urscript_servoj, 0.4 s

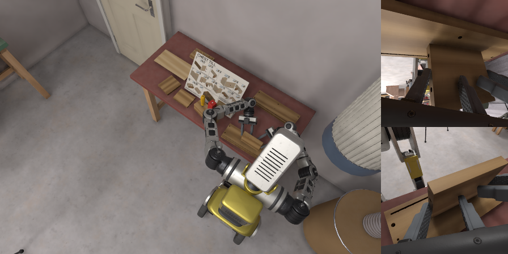R joints 60 4 -64 62 103 -96 68, 385 80 89, -61 47 -64, 36 88 30, 47. L joints 67 40 -77 73 120 -105 44, 388 181 88, -66 -40 -64, 27 -92 30, 47. Torso joints 398. Base. Camera -346 71 1580, 34 26 -90, 58 -81 -2
servoj([1.0496, 0.0677, -1.1099, 1.0769, 1.8008, -1.6698, 1.1882]) # right
rq_move(146) # right
servoj([1.1736, 0.7020, -1.3517, 1.2778, 2.0881, -1.8324, 0.7664]) # left
rq_move(146) # left
set_torso([0.398])
set_base([0.000, 0.000, 0.0000])

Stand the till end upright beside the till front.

servoj([1.0235, 0.1204, -1.0905, 1.1603, 1.8054, -1.6399, 1.2105]) # right
rq_move(151) # right
servoj([1.1595, 0.7301, -1.3328, 1.2783, 2.1113, -1.8265, 0.7437]) # left
rq_move(151) # left
